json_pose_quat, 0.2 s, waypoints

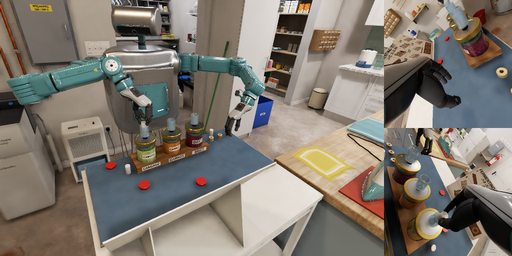R 405 -130 1118, 0 0 -100, 83 56 0, 7, tips 15 31 124, 15 62 126, 6 44 71. L 503 261 1025, 0 -1 -100, -27 96 -1, 46, tips 15 -16 125, 21 -77 125, 4 -77 125. Base. Camera 1086 -331 1480, -74 46 -49, 51 86 4
{"right": {"position": [0.405, -0.130, 1.118], "rotation": [0.002, -0.468, -0.883, 0.001], "gripper": 0.007, "thumb": [0.015, 0.031, 0.124], "index": [0.015, 0.062, 0.126], "middle": [0.006, 0.044, 0.071]}, "left": {"position": [0.503, 0.261, 1.025], "rotation": [0.002, 0.134, -0.991, 0.004], "gripper": 0.046, "thumb": [0.015, -0.016, 0.125], "index": [0.021, -0.077, 0.125], "middle": [0.004, -0.077, 0.125]}, "base": [0.000, 0.000, 0.000]}

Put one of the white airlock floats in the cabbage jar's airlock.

{"right": {"position": [0.406, -0.130, 1.115], "gripper": 0.004, "thumb": [0.015, 0.033, 0.124], "index": [0.015, 0.061, 0.125]}}
